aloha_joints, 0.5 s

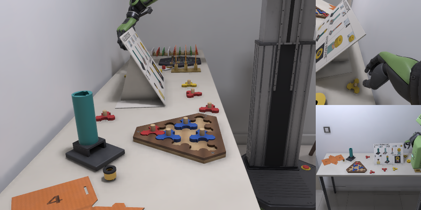R joints -48 63 12 56 94, -7 -768 148, 2 4 -100, 79 -61 -1, 22, tips 15 28 125, 24 65 126, 6 66 126, -10 40 66. Torso joints 855. Base. Camera 1341 -477 344, -93 -11 -35, -10 99 -4
[-0.833, 1.094, 0.203, 0.981, 1.636, 0.23, 0.015, 0.028, 0.125, 0.024, 0.065, 0.126, 0.006, 0.066, 0.126, -0.010, 0.040, 0.066, 0.855, 0.000, 0.000, 0.000]

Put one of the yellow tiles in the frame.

[-0.835, 1.098, 0.202, 0.986, 1.641, 0.23, 0.015, 0.028, 0.125, 0.024, 0.065, 0.126, 0.006, 0.066, 0.126, -0.010, 0.041, 0.065, 0.839, 0.000, 0.000, 0.000]
